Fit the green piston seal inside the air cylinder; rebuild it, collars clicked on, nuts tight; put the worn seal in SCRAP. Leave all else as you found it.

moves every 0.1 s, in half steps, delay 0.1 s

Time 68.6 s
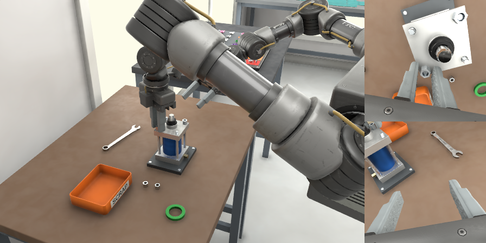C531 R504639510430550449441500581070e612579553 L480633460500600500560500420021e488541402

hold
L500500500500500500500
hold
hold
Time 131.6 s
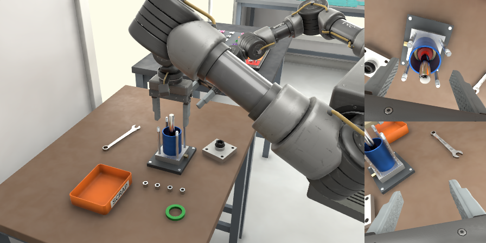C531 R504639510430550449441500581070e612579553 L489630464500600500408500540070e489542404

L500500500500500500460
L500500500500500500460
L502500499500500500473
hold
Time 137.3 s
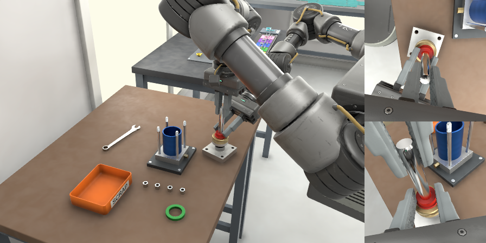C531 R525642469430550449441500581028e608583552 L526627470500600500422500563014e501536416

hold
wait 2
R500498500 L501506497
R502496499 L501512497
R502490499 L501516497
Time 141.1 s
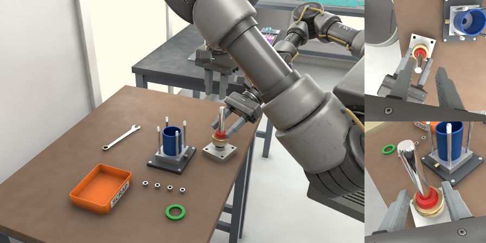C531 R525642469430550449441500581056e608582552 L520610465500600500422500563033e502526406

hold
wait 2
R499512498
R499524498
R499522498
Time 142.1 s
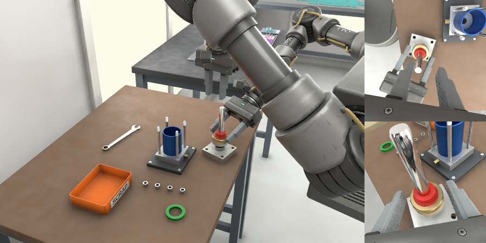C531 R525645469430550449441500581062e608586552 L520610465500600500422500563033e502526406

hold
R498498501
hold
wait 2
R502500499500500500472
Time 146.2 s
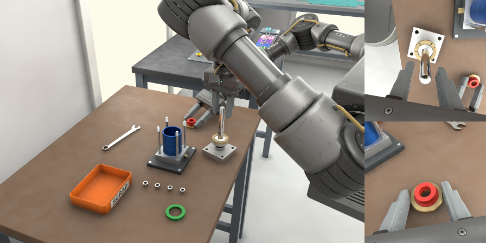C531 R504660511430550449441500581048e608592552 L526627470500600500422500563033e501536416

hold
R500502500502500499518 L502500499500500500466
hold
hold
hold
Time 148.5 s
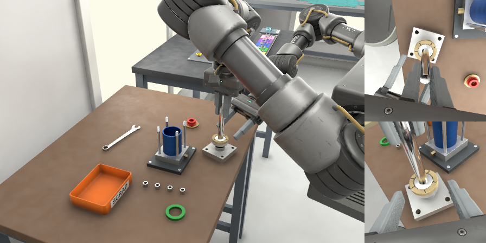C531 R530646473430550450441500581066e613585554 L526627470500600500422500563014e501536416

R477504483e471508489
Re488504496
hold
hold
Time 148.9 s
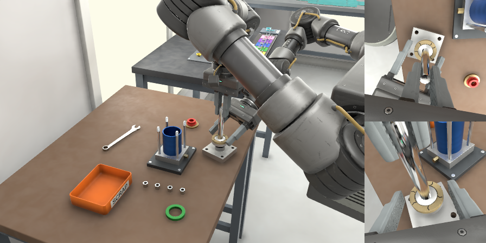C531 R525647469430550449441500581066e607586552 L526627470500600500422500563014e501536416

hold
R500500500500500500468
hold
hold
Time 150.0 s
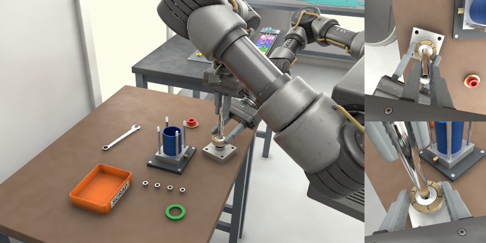C531 R525647469430550449441500581048e607586552 L526627470500600500422500563014e501536416

R500490500 L500516500
R500486500 L500520500
R500482500
R498482501
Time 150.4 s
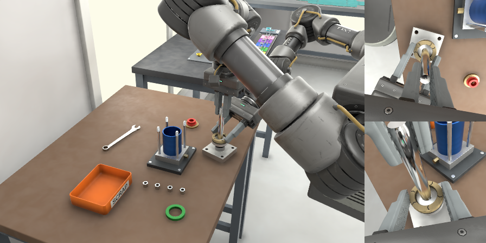C531 R525646469430550449441500581048e607585552 L526627470500600500422500563014e501536416

R498486501
R499488503
R499492503
hold
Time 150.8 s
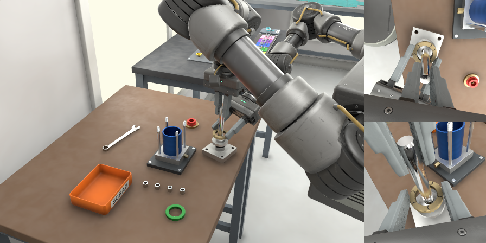C531 R525643469430550449441500581048e607582552 L526627470500600500422500563014e501537416

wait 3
R497502503
hold
R497502503
hold
hold
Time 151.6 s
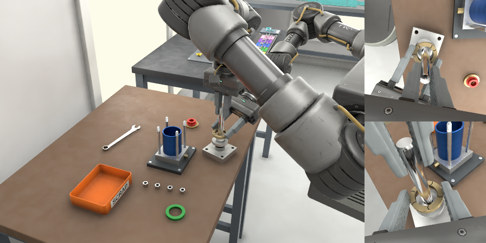C531 R525643469430550449441500581048e607582552 L526627470500600500422500563014e501537416

L500518500500500500540
L500514500500500500540
L500512500500500500540
L500498500500500500539
L501492497
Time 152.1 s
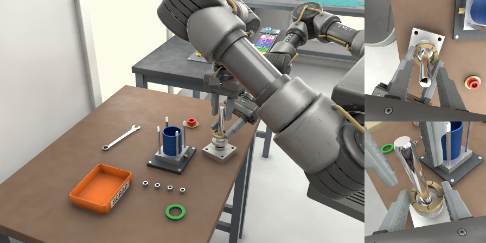C531 R524643470430550449441500581048e607582552 L526629470500600500422500563043e501537417

L501490497
L500492500
R498498501 L500490500
R500476500 L500472500e511478490
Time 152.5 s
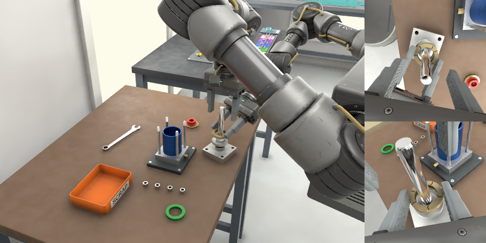C531 R525643469430550449441500581048e607582552 L526628470499600500422499563068e501536416

R499450498 L499450498502504499500e514464478
R501432497 L494436487506524498500
R501428497e508432493 L485436469511550496500
R500428500e511428490 L466450440519578493500
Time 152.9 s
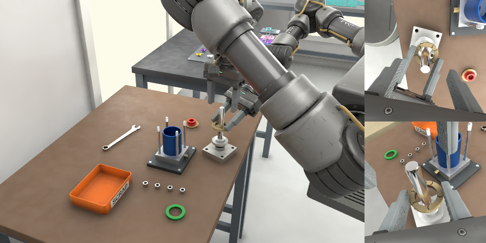C531 R524634469430550449441500581048e608575552 L526619469500600502426499567068e502530412

R497428499 L452468415524598496500
R498428501 L443490401530608500500
R501432510 L443508397534612505500e428530334
R509454533 L446526400535610509500e437552336
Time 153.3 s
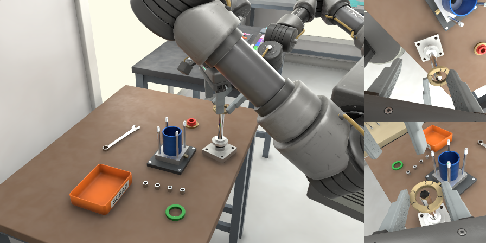C531 R524619470430550449441500581048e611561550 L517612454508598516481486597068e490528385

R515482554 L450538405537608515500e447570341
R518520570 L450552411541606520500e457590346
R519548574 L452558417542602524500e470600352
R517570568 L456564422543596525500e485604364
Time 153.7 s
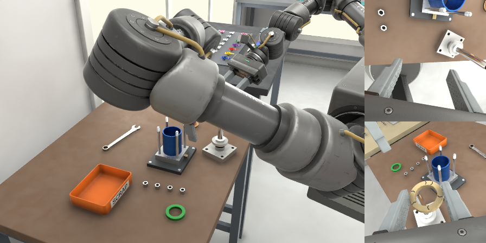C531 R526614477430550449441500581048e621559552 L508617436516594530546466582068e479542352

R516578558 L461566429544592529500
R514582548 L464570434545586533500
R512586542 L466576438546584535500
R511590537e509558507 L468578445547580537500
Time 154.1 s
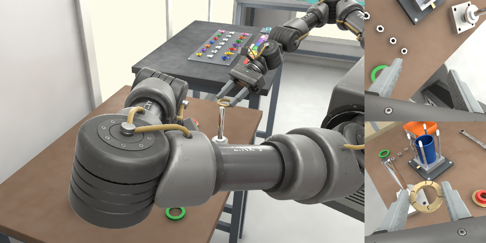C531 R530630491430550449441500581048e629572557 L498632419525585546592464515068e478563325

R509598531e502558506 L474582454548578541500
R506596523e497560503 L481578464540564537500e523562452
R503584514e492554501 L491566480525538523500e510534475
R503566508e491542499 L498544494512516511500e502524495
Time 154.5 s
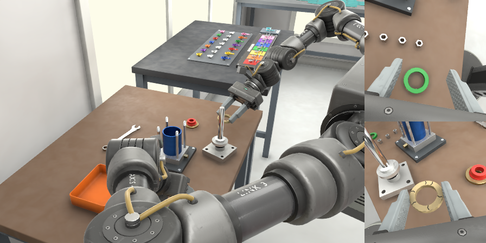C531 R532649498430550449441500581048e630584558 L493649409532576557591493458068e483579310

R501546504 L499520503
R503534501 L500506500
hold
R499504498
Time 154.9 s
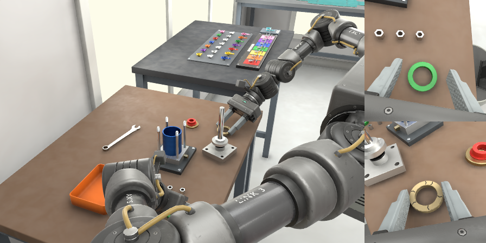C531 R532660499430550449441500581048e629591558 L492655409532574559588500452068e484583309

hold
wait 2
R500504500500500500516
hold
hold
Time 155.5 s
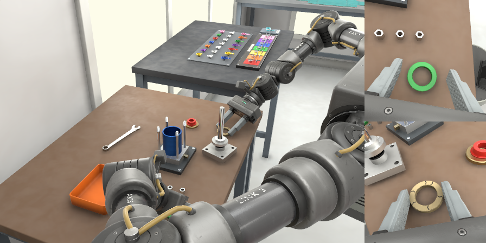C531 R532660499430550449441500581048e629592558 L493654409532574559588500452068e484582309

hold
hold
hold
R502482495 L501524502
R499460498 L501544504
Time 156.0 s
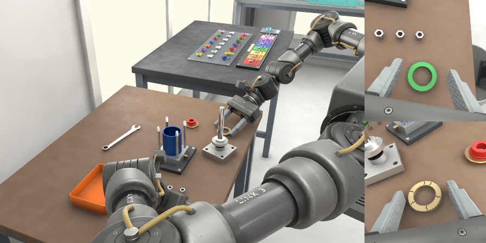C531 R532660499429549449442500581064e629592558 L492654409532574559588500452068e484582309

R483444506 L501538502
R465450514
R438464528e457472492
R414480538e441480489
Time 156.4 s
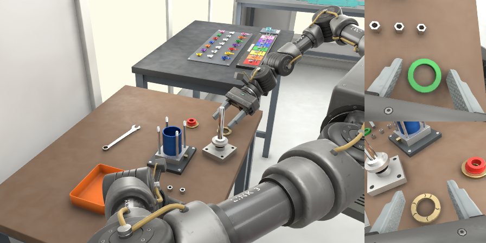C531 R529651500430550449441500581064e628586558 L493661409532574559588500452068e482584311

R404502542e424500482
R408518540 Le500500500
R431526532
R453524523
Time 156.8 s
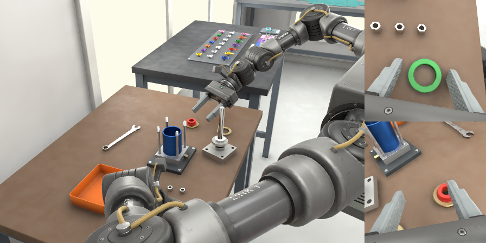C531 R510650508430550449441500581064e614585555 L492660409532574559588500452068e482583312

R474510511 L503498501
hold
hold
hold
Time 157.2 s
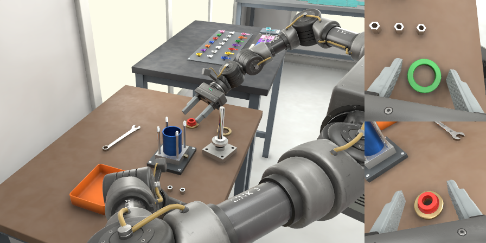C531 R504654511430550449441500581064e609588553 L493661409532574559588500452068e482584311

hold
hold
R502498499
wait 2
R502500499
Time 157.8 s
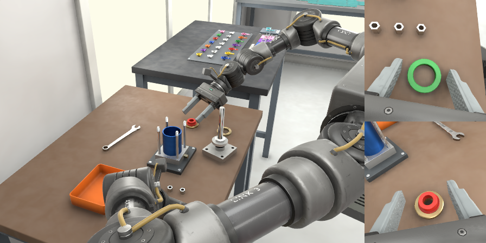C531 R504653511430550449441500581064e609588553 L493661409532574559588500452068e482584311

hold
hold
R500500500 L500500500500500500466
hold
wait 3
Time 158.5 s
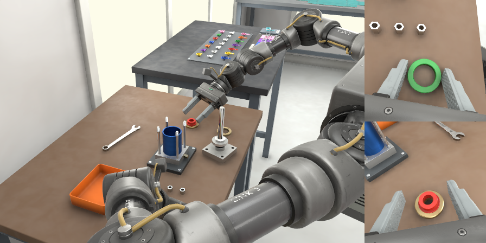C531 R504653511430550449441500581064e609588553 L493661409532574559588500452048e482584311

hold
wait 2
L503472503
L506442513
L518416534498498501500
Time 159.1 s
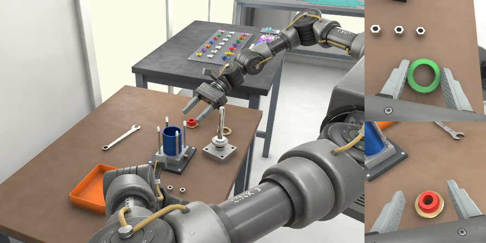C531 R504654511430550449441500581064e609588553 L493657410532574559588500452048e483584311

L533408558
L543408576500496500500
L547412585
L550418591502496499500
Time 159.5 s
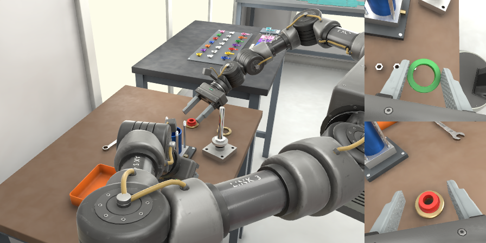C531 R504654511430550449441500581064e609588553 L500639422531575559589500454048e479577317

L554424596e471434605
L556432599500496500500e476430614
L556438601500496500500e486430619
L557444605500496500500e493438625
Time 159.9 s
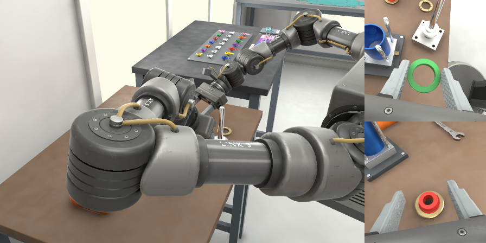C531 R504653511430550449441500581064e609588553 L510624441529575560590500456048e473564337

L558452607502496499500e505440630
L557466605502496499500
L556480599502496499500
L543500574
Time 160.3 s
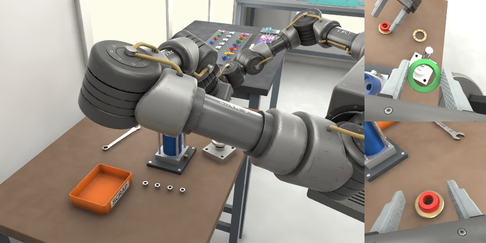C531 R504653511430550449441500581064e609588553 L522615463528575560591500458048e473552364

L523514543
L508514516
L501506502
hold
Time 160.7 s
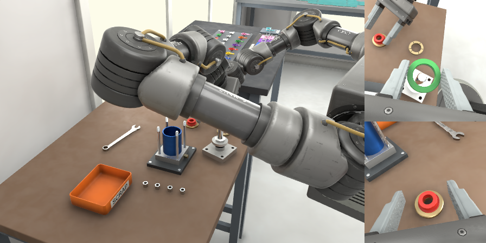C531 R504654511430550449441500581064e609588553 L527617472528574561591500459048e475551378

hold
hold
L498524501
L498550501
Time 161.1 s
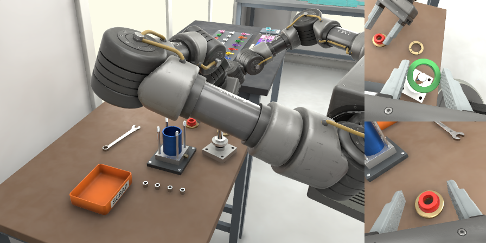C531 R504653511430550449441500581064e609588553 L527617472528574561591500459048e475551378

L500570500e487544517
L499576498500498500500
L499578498
L500576500
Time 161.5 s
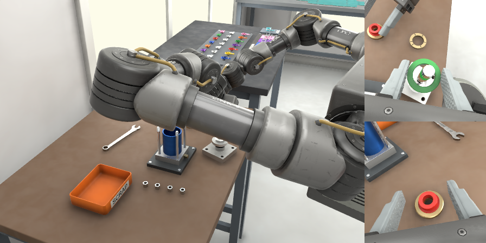C531 R504653511430550449441500581064e609588553 L526632472527574561591500460048e472559381

L500566500
L500552500
L500530500
hold
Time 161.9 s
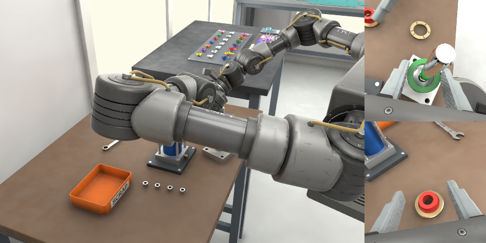C531 R504654511430550449441500581064e609588553 L526644472527574561591500460048e470571383

hold
hold
L501502497
L501506497
L502510499
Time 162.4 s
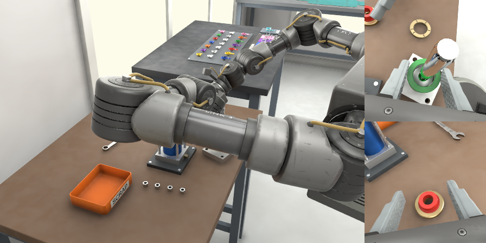C531 R504653511430550449441500581064e609588553 L527645472527574561591500460048e470572384

L500514500e502504506
L500518500
L502520499
L500522500
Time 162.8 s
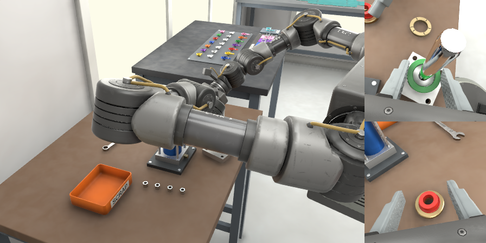C531 R504653511430550449441500581064e609588553 L527648472527574562592500460048e470573384

L499522498
hold
hold
L499516498
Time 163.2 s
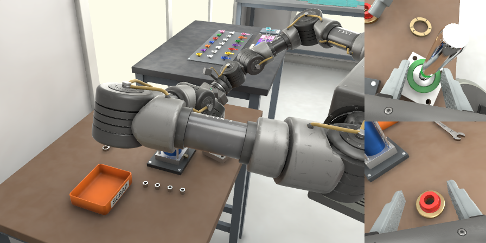C531 R505653510430550449441500581064e609588553 L527648472527573563592500460048e470575383

L501510497
L501506497
L501502497
hold
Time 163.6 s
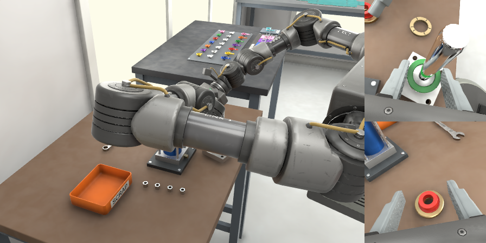C531 R504654511430550449441500581064e609588553 L527648472527573562592500460048e470575383

hold
R500512500
R500526500
R499534498 L500502500
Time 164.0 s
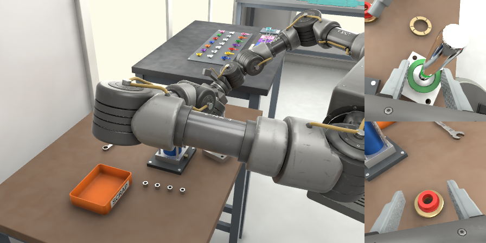C531 R504655511430550449441500581064e609589553 L527648472527574562592500460048e470574384

R500528500
R500518500
hold
R500502500
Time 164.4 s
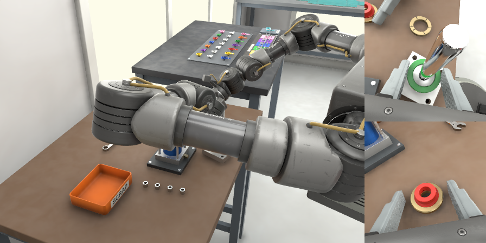C531 R504660511430550449441500581064e608593552 L527648472527574562592500460048e470574384

hold
hold
R500500500500500500470 L500502500498500501516
hold
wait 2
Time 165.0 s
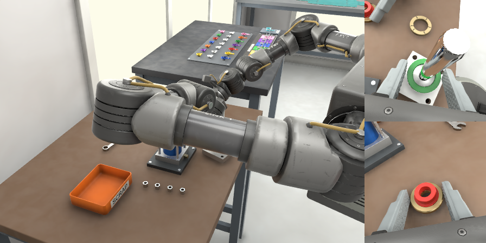C531 R504660511430550449441500581050e608593552 L527648472527574561592500460053e470574384

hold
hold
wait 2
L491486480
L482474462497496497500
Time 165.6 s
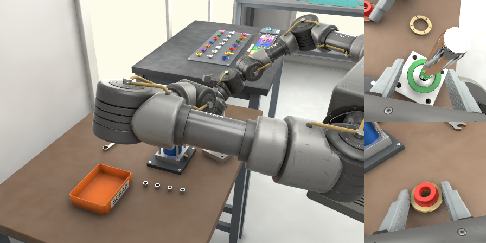C531 R504660511430550449441500581048e608593552 L527648471527575561591500460064e470574384

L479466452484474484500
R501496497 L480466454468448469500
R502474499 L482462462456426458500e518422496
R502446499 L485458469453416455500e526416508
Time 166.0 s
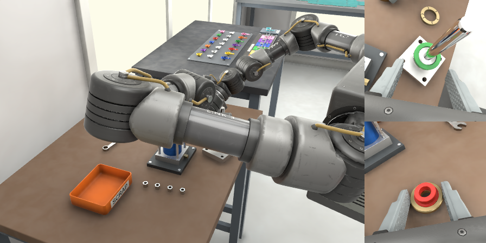C531 R504660510430550449441500581048e608593552 L522641462524579556597481484064e470567377

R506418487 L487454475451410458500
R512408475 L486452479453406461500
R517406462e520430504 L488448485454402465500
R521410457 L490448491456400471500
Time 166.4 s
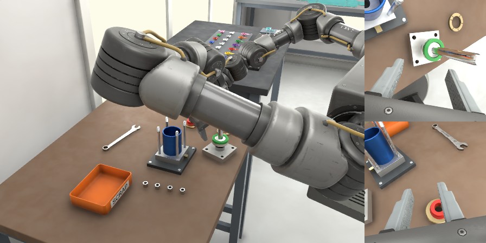C531 R506643507430550449442500581034e612583554 L519632457518589541576460552064e475551378

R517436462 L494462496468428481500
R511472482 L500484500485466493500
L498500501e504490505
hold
